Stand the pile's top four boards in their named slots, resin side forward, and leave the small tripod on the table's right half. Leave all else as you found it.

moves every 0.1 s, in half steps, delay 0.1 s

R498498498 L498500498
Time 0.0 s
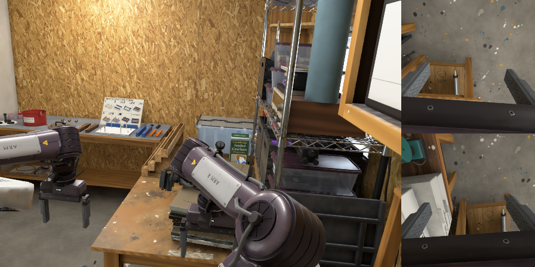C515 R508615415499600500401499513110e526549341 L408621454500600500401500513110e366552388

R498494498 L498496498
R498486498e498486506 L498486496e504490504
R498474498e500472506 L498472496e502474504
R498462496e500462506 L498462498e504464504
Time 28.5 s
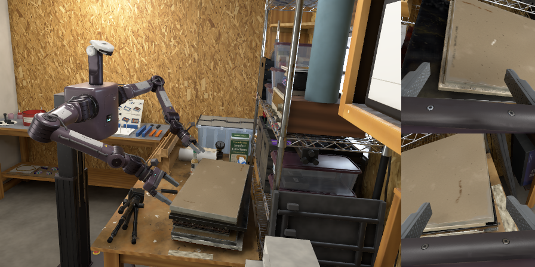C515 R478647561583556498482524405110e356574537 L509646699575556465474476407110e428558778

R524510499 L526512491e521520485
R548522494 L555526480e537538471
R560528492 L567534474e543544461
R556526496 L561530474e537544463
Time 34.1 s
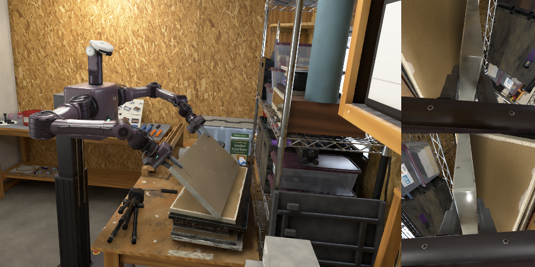C515 R486617566573566517432571518022e362570537 L517617688556566450568429483022e428567779

R561450484507500534500 L561450484509500534500
R559452484507500532500 L559452484509500534500
R548438488507498528500 L548438488507500528500
R528422495505498522500 L524422495505498522500
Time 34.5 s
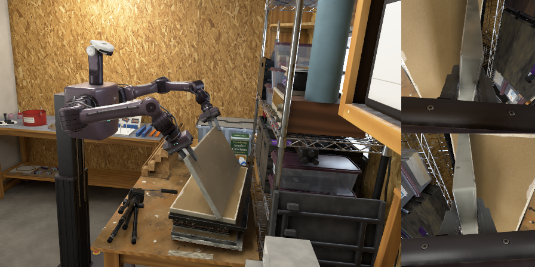C515 R500607563553582522415549522022e388561543 L531607685536582455585451478022e443556759

R477420517503498518500e545444532 L469420517505498518500
R431426538502496512500e498446512 L419426539504496512500e477456517
R402440553500494512500e478452503 L384444554504496512500e460458545
R398442554502494514500e478454505 L380446560504496514500e456456542
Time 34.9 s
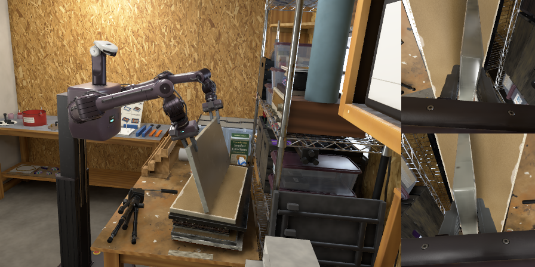C515 R490596568535590527407530522022e390550547 L518597690519590460593470478022e439545759

R410456549502494514500e478456507 L394458556504496514500e453458538
R422472543502494514500e474460505 L406472549504496514500e449460538
R423482541502496514500e466466503 L410480547504496514500e443464540
R417480541502496512500e458466501 L406476547504496512500e439466540
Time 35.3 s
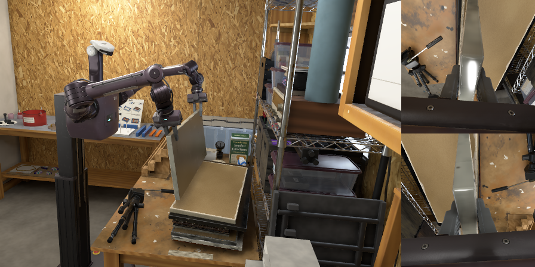C515 R471591578520593531403514520022e383541548 L496592702506593463597486480022e427537768

R408478543502496510500e454470500 L396474550504496510500e436478544
R400476547502496510500e456472502 L390474552502496510500e436486542
R402476549502496512500e460476505 L390478554502496512500e445498538
R414480543502496510500e466478505 L404480549502496512500e453502532
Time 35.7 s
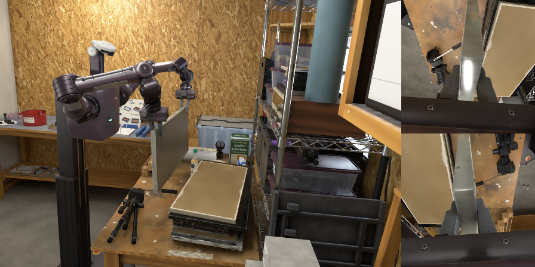C515 R451588588509594534402503518022e372537547 L473588712496594466598497482022e413534779

R451486524500496506500e480486505 L445486530502498506500e471500517
R486492506e496492504 Le492498504
Re502496502
hold
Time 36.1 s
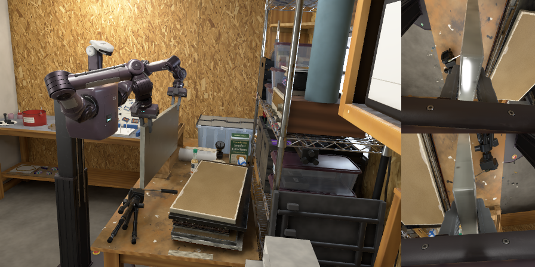C515 R445588592505594534402499517022e369536547 L467588716493594466598501483022e409535781

hold
R490486500498498498500 B498503501
B495509502
B492515503
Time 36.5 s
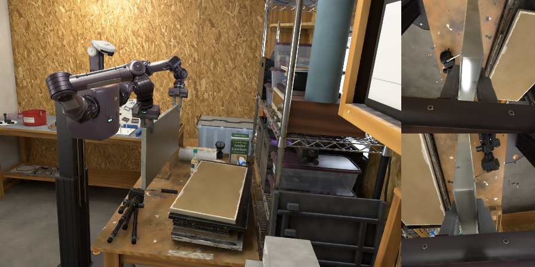C515 R445588592505594535401499517022e368536549 L466588716494594467599501483022e408535783

R494488510 B489521504
B485528505
B482533506
B480538508
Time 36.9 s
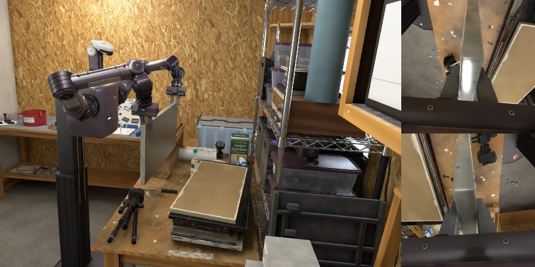C515 R442588607505594535401500516022e366536562 L461588732494594466599500485022e402535797

B478542509
B475546509
B473550509
B471554510
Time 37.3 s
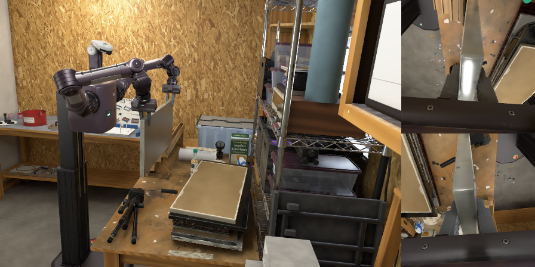C515 R436588631504594535401500513022e361536584 L452588756495594466599500487022e391535820

B470557511
B468559512
B468560512
B467561512
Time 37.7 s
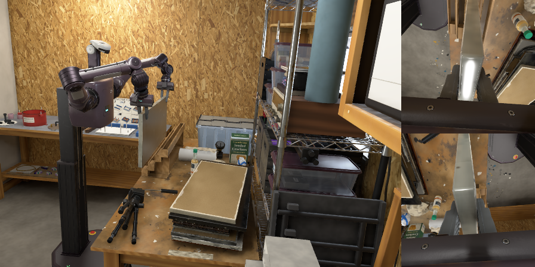C515 R427588663503594535400500509022e355536613 L439588789497594466600500491022e375535850

R494490498 B467561512
B467561512
B467560512
B468559511
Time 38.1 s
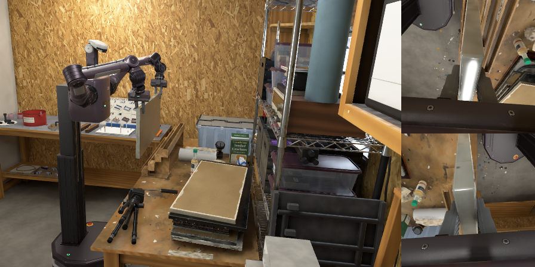C515 R417588696502594535400500505022e347536642 L424588821498594466600500495022e358535880

B470557511
B471554511
B472551510
B475547509
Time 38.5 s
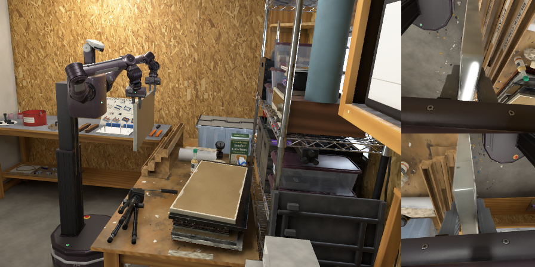C515 R407588725501594535400500502022e339536669 L410588851499594466600500498022e342535906

B477543508
B480538508
B482533506
B485528505
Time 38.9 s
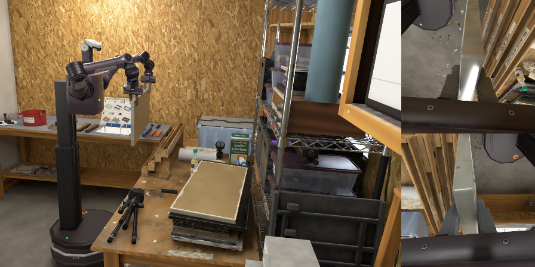C515 R399588745500594535400500500022e332536687 L399588871500594466600500500022e330535925

B488522504
B492517504
B495510502
B498504501
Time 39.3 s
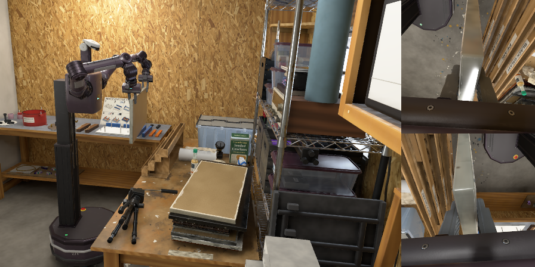C515 R396588754499594535400500499022e329536695 L394588880500594466600500502022e325535933

hold
hold
hold
hold
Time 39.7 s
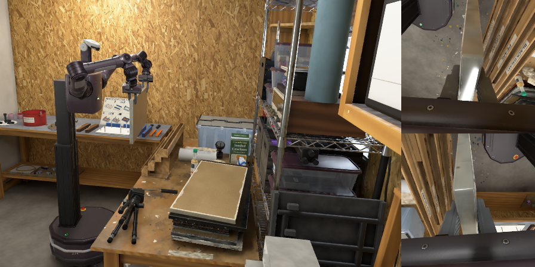C515 R396588752499594535400500499022e329536695 L394588879500594466600500502022e325535933

hold
hold
hold
hold
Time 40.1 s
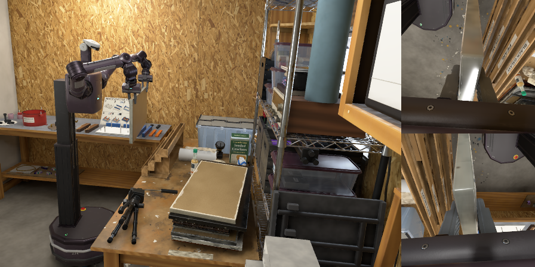C515 R396588753499594535400500499022e329536695 L394588880500594466600500502022e325535933

hold
R516518511500502500500 L530518513500502500500
R537548523500506500500 L563546526500506500500
R551562532500506500500 L581562533500506500500
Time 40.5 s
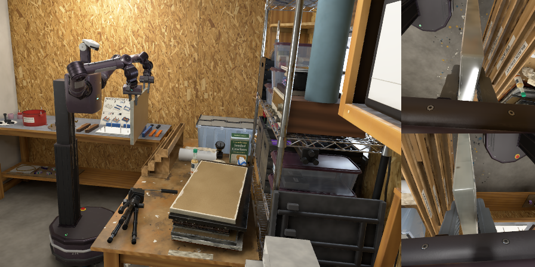C515 R400594756500594535400500501022e333537696 L401594882500594466600500499022e330535931

R555558532500506500500 L583560533500506500500
R547556530500506500500 L577558531500506500500e569500460
R541554527500506500500 L569554528500506500500e574506455
R537552527500506500500e561518528 L567552526500506500500e582520451
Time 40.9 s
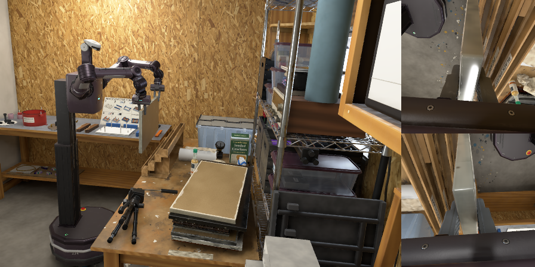C515 R413610763502594535400500506022e343539700 L420610889498594465600500494022e344537925

R539552525500506498500e561522530 L565552524502506498500
R531552519 L551550518502504498500
R518544511500502500500e541526517 L530544511502502500500e553538468
R502520504e530522511 L508520504e537528477
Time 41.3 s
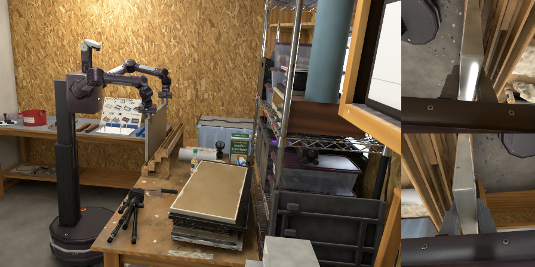C515 R421624768504594535401500510022e352546703 L433624894497594465600500490022e356544918

Re516506511 L494498500e521510483
Le513500484
hold
R494490498
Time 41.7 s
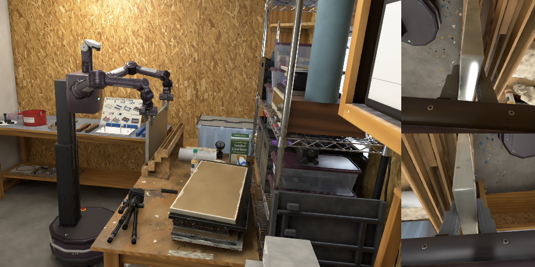C515 R420625768504594535401500510022e353547703 L433625894497594465599500490022e357546918

R498500498 L496500498
R496512496 L496510496
R494520496 L494518498
R492522498 L492522498
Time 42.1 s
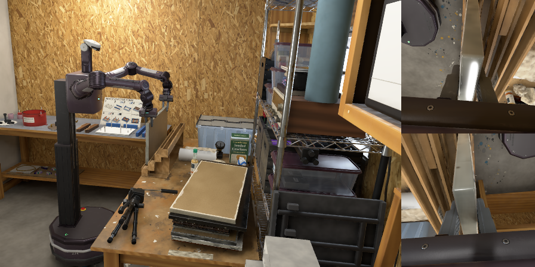C515 R421630768504594535401500510022e354549703 L433629893497594466599500490022e358548919

R490522500e516506511 L490522500
R492522500e516506511 L490522500
R492518500e516506511 L492518500
R494514498e516506511 L494514498
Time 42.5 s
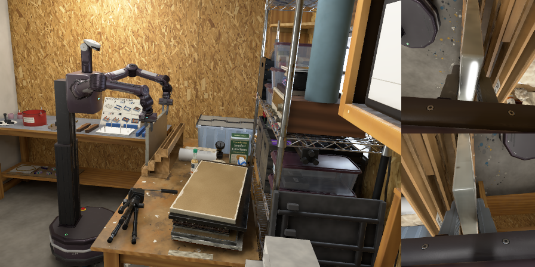C515 R420637768504594535401500510022e355551703 L433637893497594466599500490022e358551920

R494502498e514502510 L494502498e516518489
Re512498510 Le514514488
hold
hold
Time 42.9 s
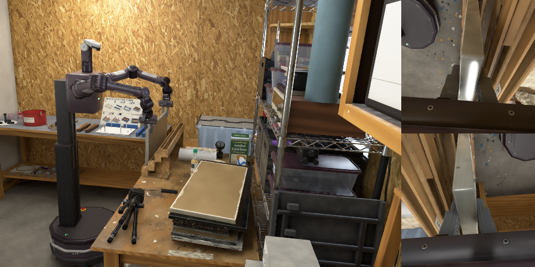C515 R421639768504594535401500510022e355552703 L433639893497594465599500490022e359554920

R494496500500500500512 L492494496502500500512
R494494500 L494492496
R494492500 L494490496
hold
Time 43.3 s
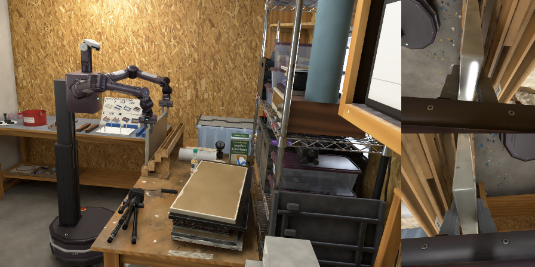C515 R421637769504594535400501510034e356552703 L433639893497594465599500490026e359554920

R492500494 L492490498
R496500494 L494498500
R500492498 L498492500
R500480500 L498482502
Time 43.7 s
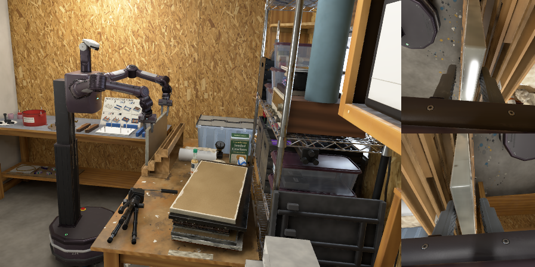C515 R420637768504594535401500510034e356551703 L433636893497594466599500490034e359553919

R498460500 L496462502
R494446498e494476506 L494446502
R494440498 L494440500e501470484
R496446498 L494446498e503472482
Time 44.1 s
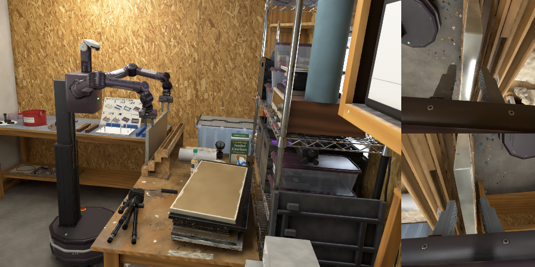C515 R420626768504594535401500510034e354547703 L432626893497594466600500490034e358548918

R498466500 L498466498500500500500e507484484
hold
hold
hold
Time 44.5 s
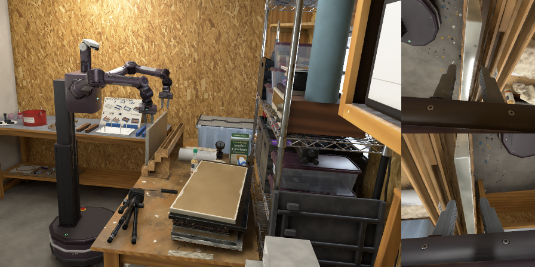C515 R420622768504594535401500510034e353545704 L433622893497594466600500490034e358546917

hold
L494496498
R496498498
R498500498 L496498496
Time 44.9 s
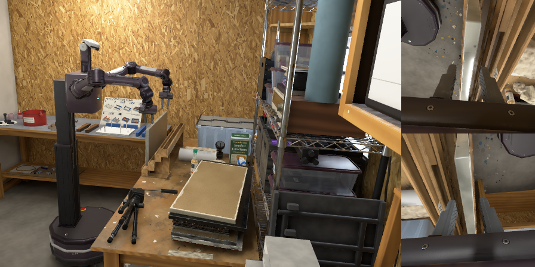C515 R420622768504594535401500510034e353545704 L432622893497594466600500490034e358545917

hold
hold
L496498500
hold
